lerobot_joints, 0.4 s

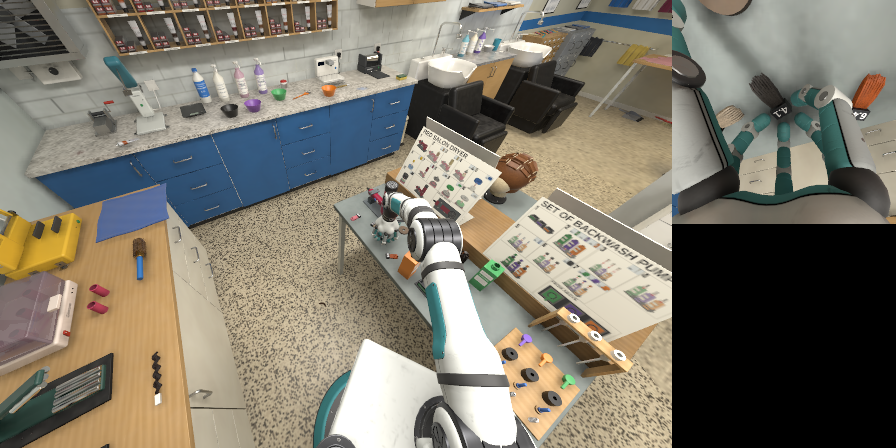R joints -24 75 52 0 53 -134, 699 287 20, 0 0 -100, -93 37 0, 93, tips 0 -119 127, 25 -8 147, 13 18 146, -14 18 146, -25 -8 147. Torso joints 762. Base. Head 25 50. Camera 14 222 903, 58 27 -77, 42 -91 0
{"j1.pos": -24.1, "j2.pos": 74.8, "j3.pos": 51.8, "j4.pos": 0.0, "j5.pos": 53.4, "j6.pos": -133.9, "grip.pos": 59, "thumb_x.pos": 0.0, "thumb_y.pos": -118.6, "thumb_z.pos": 127.1, "index_x.pos": 25.4, "index_y.pos": -8.2, "index_z.pos": 146.9, "middle_x.pos": 12.8, "middle_y.pos": 18.1, "middle_z.pos": 146.5, "ring_x.pos": -13.6, "ring_y.pos": 18.1, "ring_z.pos": 146.3, "little_x.pos": -25.4, "little_y.pos": -7.8, "little_z.pos": 146.5, "t1.pos": 761.8, "forward.pos": 0.0, "left.pos": 0.0, "turn_left.pos": 0.0, "pan.pos": 25.1, "tilt.pos": 50.0}

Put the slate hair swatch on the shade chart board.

{"j1.pos": -24.1, "j2.pos": 75.1, "j3.pos": 51.6, "j4.pos": 0.0, "j5.pos": 53.3, "j6.pos": -133.9, "grip.pos": 59, "thumb_x.pos": 0.0, "thumb_y.pos": -118.6, "thumb_z.pos": 127.4, "index_x.pos": 21.8, "index_y.pos": -7.1, "index_z.pos": 146.9, "middle_x.pos": 12.9, "middle_y.pos": 18.1, "middle_z.pos": 146.4, "ring_x.pos": -13.5, "ring_y.pos": 17.8, "ring_z.pos": 146.2, "little_x.pos": -21.9, "little_y.pos": -6.9, "little_z.pos": 146.5, "t1.pos": 761.8, "forward.pos": 0.0, "left.pos": -0.1, "turn_left.pos": 0.0, "pan.pos": 25.0, "tilt.pos": 50.0}
